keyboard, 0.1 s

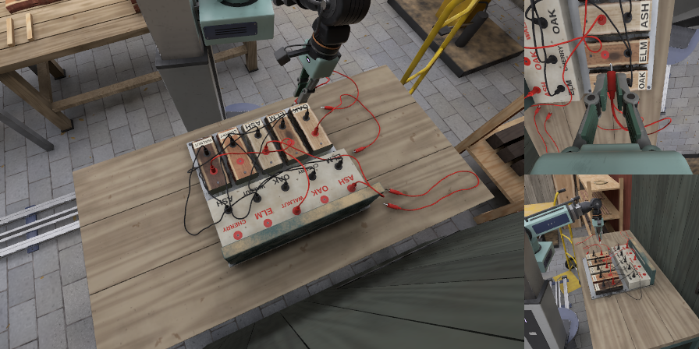R 95 540 464, -22 97 -8, -36 0 93, 11. Base. Camera 1606, -1 91 41, 100 1 0

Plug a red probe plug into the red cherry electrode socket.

> a19 r2 s12 i1 l3 x11
